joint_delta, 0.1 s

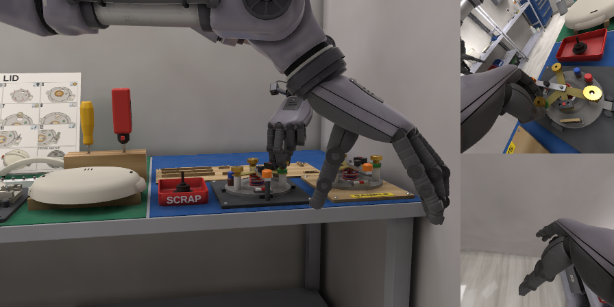R joints 28 -15 58 161 50 -170, 623 -8 113, 0 0 -100, 100 0 0, 96, tips 15 -12 123, 26 105 124, 5 106 125, -16 106 122, -40 102 103. L joints 34 27 36 52 -97 -129, 433 449 66, 1 0 -100, 24 97 0, 19, tips 15 -29 124, 22 -63 126, 5 -62 125, -12 -43 56, -28 -40 51. Torso joints 756. Base. Camera 627 -523 253, -30 94 -17, 95 30 -1

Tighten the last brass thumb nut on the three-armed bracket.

L497500506502502513486t500499500i500501500m500501500r500501501l500501501 B500500500
